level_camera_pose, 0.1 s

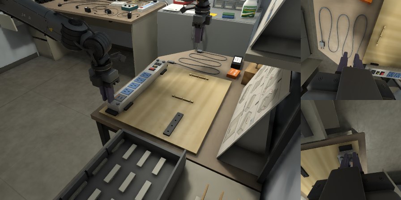R -171 460 591, 0 100 0, -86 0 51, 14. L 227 389 955, 0 100 -1, -51 0 -86, 22. Base. Camera 531, -2 63 78, 100 3 0
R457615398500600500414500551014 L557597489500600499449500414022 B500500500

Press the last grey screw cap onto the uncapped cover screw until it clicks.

R457616398500600500414500551000
